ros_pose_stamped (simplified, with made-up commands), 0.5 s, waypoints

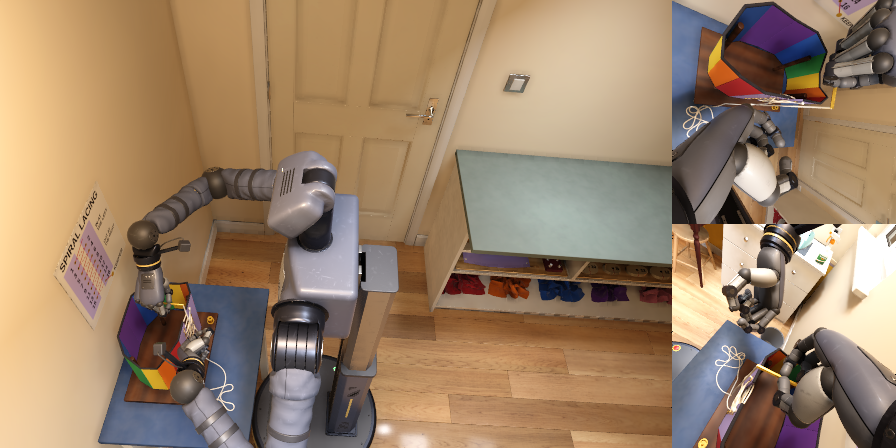R 429 25 390, -16 -9 -98, -2 100 -9, 0, tips 18 38 106, 19 52 108, 7 44 64, -10 43 58, -22 41 52. L 321 78 371, -36 -91 -21, -66 9 74, 5, tips 18 -32 106, 18 -61 107, 6 -43 74, -10 -40 66, -21 -39 60. Base. Camera 46 649 1600, -4 -61 -79, -100 -3 7
right_pose: {position: {x: 0.4288, y: 0.0246, z: 0.3899}, orientation: {x: 0.005, y: -0.996, z: 0.044, w: 0.079}}
right_gripper: {position: 0.0000}
right_thumb: {thumb_x: 0.0177, thumb_y: 0.0380, thumb_z: 0.1060}
right_index: {index_x: 0.0194, index_y: 0.0520, index_z: 0.1081}
right_middle: {middle_x: 0.0068, middle_y: 0.0441, middle_z: 0.0642}
right_ring: {ring_x: -0.0099, ring_y: 0.0426, ring_z: 0.0575}
right_little: {little_x: -0.0218, little_y: 0.0410, little_z: 0.0521}
left_pose: {position: {x: 0.3213, y: 0.0777, z: 0.3706}, orientation: {x: 0.667, y: -0.403, z: 0.102, w: 0.618}}
left_gripper: {position: 0.0050}
left_thumb: {thumb_x: 0.0178, thumb_y: -0.0323, thumb_z: 0.1056}
left_index: {index_x: 0.0182, index_y: -0.0613, index_z: 0.1073}
left_middle: {middle_x: 0.0063, middle_y: -0.0433, middle_z: 0.0740}
left_ring: {ring_x: -0.0099, ring_y: -0.0399, ring_z: 0.0660}
left_little: {little_x: -0.0214, little_y: -0.0389, little_z: 0.0595}
base: {forward: 0.0000, left: 0.0000, turn_left: 0.000}

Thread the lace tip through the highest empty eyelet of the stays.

right_pose: {position: {x: 0.4286, y: 0.0239, z: 0.3901}, orientation: {x: 0.005, y: -0.996, z: 0.044, w: 0.079}}
right_thumb: {thumb_x: 0.0181, thumb_y: 0.0408, thumb_z: 0.1046}
right_index: {index_x: 0.0194, index_y: 0.0490, index_z: 0.1058}
right_middle: {middle_x: 0.0067, middle_y: 0.0441, middle_z: 0.0651}
right_ring: {ring_x: -0.0100, ring_y: 0.0419, ring_z: 0.0581}
right_little: {little_x: -0.0207, little_y: 0.0402, little_z: 0.0530}
left_pose: {position: {x: 0.3537, y: 0.0577, z: 0.3755}, orientation: {x: 0.618, y: -0.178, z: 0.139, w: 0.753}}
left_gripper: {position: 0.0068}
left_thumb: {thumb_x: 0.0179, thumb_y: -0.0318, thumb_z: 0.1063}
left_index: {index_x: 0.0176, index_y: -0.0617, index_z: 0.1075}
left_middle: {middle_x: 0.0061, middle_y: -0.0430, middle_z: 0.0745}
left_ring: {ring_x: -0.0098, ring_y: -0.0402, ring_z: 0.0658}
left_little: {little_x: -0.0209, little_y: -0.0394, little_z: 0.0593}
base: {forward: 0.0002, left: 0.0000, turn_left: 0.000}
